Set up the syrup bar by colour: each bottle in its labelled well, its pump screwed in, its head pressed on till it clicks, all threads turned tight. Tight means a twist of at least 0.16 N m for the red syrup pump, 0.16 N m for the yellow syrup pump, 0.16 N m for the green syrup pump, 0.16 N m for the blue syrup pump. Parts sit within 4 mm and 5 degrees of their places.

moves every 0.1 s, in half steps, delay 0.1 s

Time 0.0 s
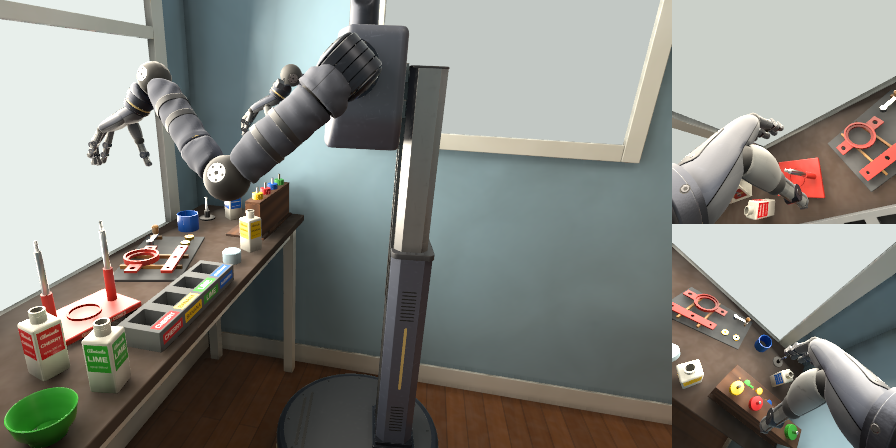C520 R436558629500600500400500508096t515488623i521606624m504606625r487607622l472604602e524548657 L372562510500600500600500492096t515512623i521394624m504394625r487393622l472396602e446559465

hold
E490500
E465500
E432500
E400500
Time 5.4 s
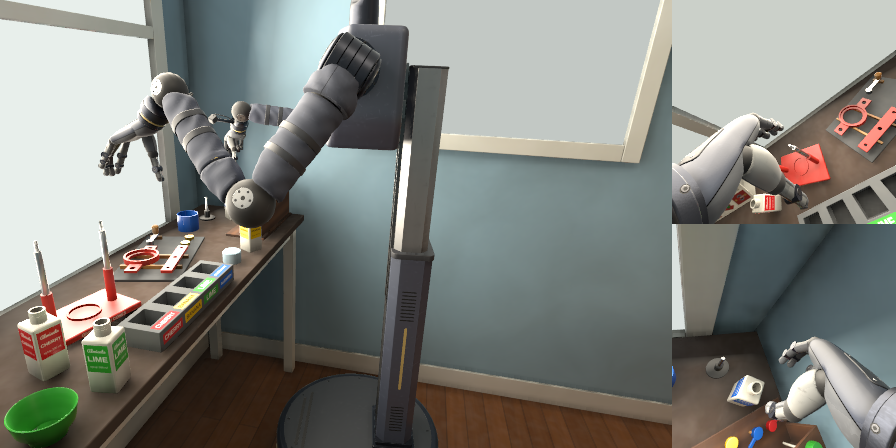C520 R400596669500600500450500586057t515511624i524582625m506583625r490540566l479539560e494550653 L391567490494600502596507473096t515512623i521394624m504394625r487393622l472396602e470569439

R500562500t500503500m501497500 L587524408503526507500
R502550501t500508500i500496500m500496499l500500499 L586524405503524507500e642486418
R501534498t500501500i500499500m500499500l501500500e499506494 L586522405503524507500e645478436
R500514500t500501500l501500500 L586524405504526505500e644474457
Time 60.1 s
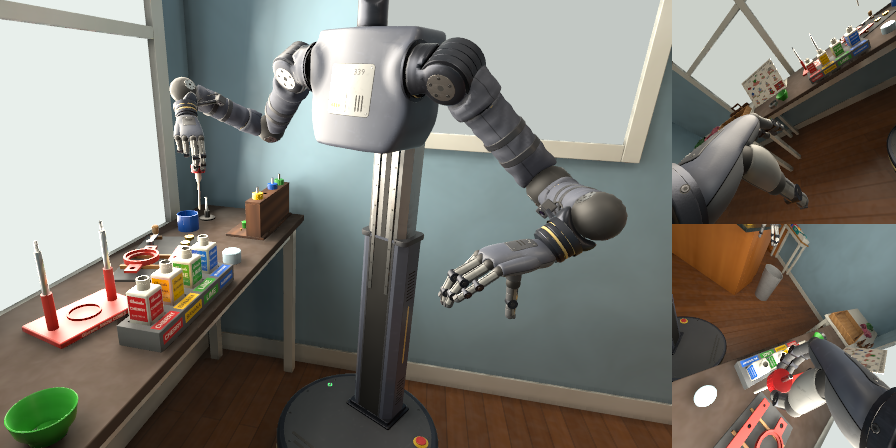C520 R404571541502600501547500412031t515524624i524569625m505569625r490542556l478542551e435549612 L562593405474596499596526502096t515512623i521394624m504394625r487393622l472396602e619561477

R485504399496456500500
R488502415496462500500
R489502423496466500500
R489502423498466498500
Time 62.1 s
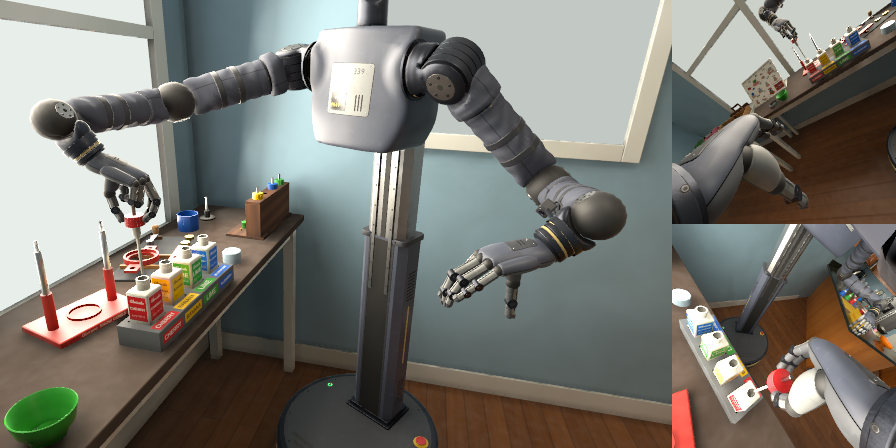C520 R399579459501600502596499527031t514524624i523569625m507570625r490543556l478542551e403527519 L562593405474597499596526502096t515512623i521394624m504394625r487393622l472396602e619561477

R500518500
R500538502502500502500
R500564502
R500582500
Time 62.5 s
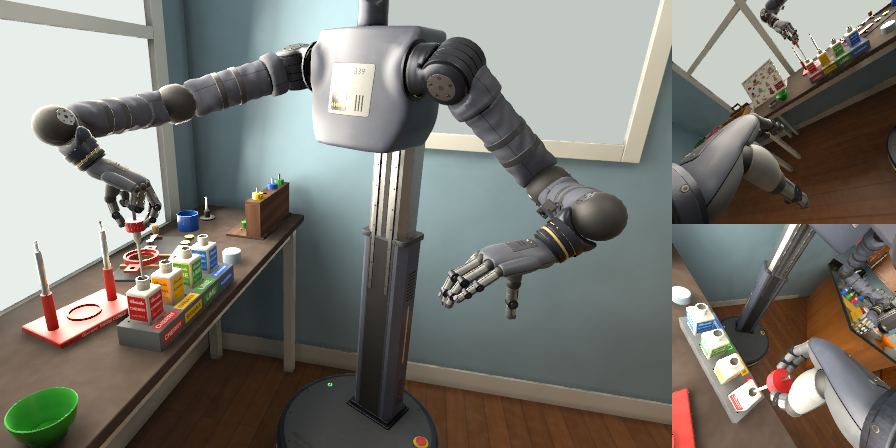C520 R399585459500600503596499527031t515524624i523569625m507570625r490543556l478542551e405530518 L562593405474596499596526502096t515512623i521394624m504394625r487393622l472396602e619561477

R500590500
R500588500
R500572500
R500546500
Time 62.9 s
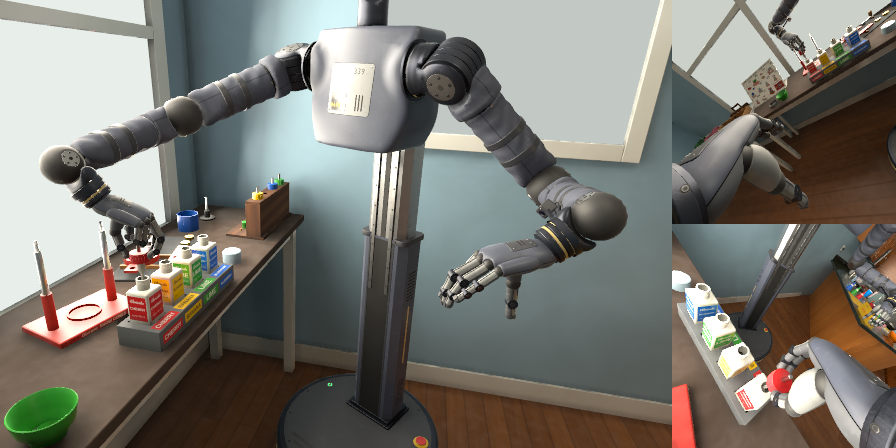C520 R399604459500600504596499527031t515524624i523569625m507570625r490543556l478542551e411536512 L562593405474596499596526502096t515512623i521394624m504394625r487393622l472396602e619561477

R500522500
hold
hold
hold
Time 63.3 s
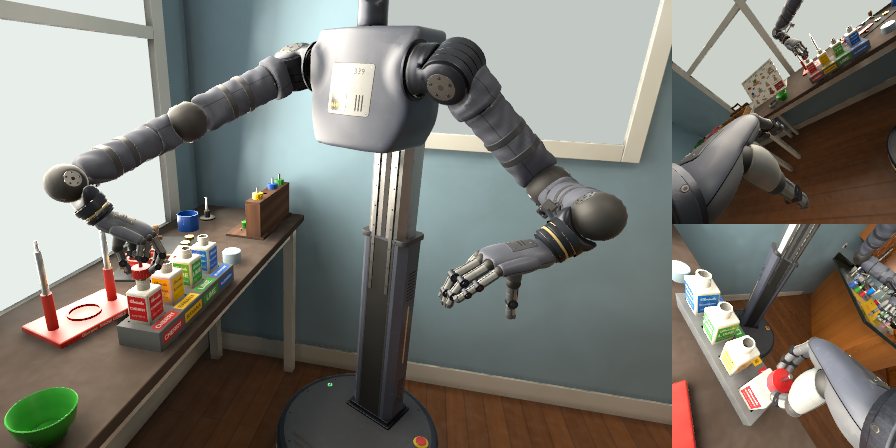C520 R399608459500600503596499527031t515524624i523569625m507570625r490543556l478542551e412537511 L562593405474596499596526502096t515512623i521394624m504394625r487393622l472396602e619561477

hold
R500506500498500500500t502521494i499489497m499490496
R500514500t502523494i499488497m499489496
R500520500
R500518500500504500500t503523493
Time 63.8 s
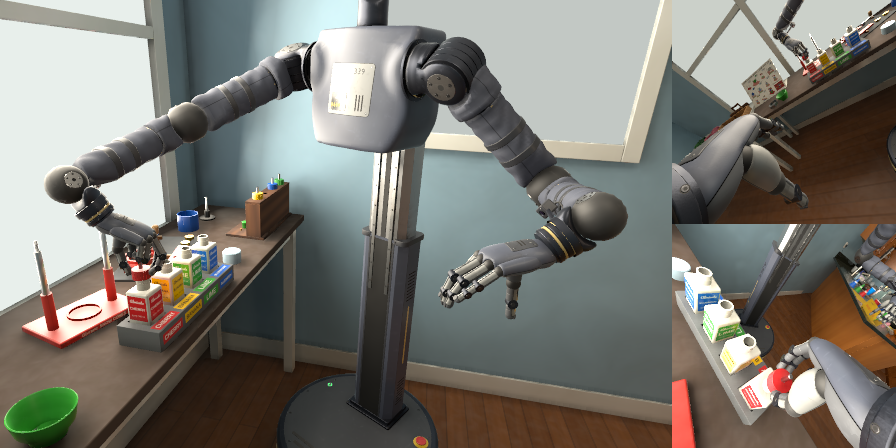C520 R399610459500600502596499527030t515524624i524569625m506569625r490543556l478542551e414538510 L562593405474596499596526502096t515512623i521394624m504394625r487393622l472396602e619561477

R500512500500526500500
R502504500498554500500e464518565
R498504504498586500500
R498504504500608500500
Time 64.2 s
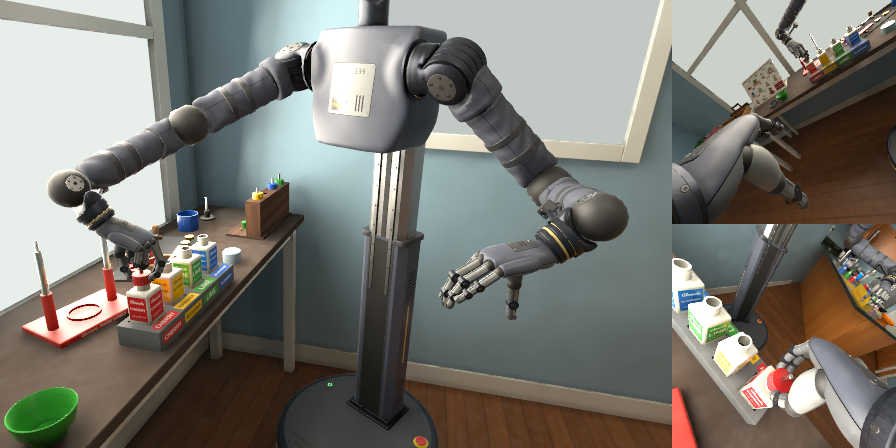C520 R399612458500600502600500500030t515524624i524569625m506569625r490543556l478542551e408542522 L562593405474596499596526502096t515512623i521394624m504394625r487393622l472396602e619561477

R498504504500618498500e468528641
R500504502498616500500
R500504500498604500500
R500504500498590498500
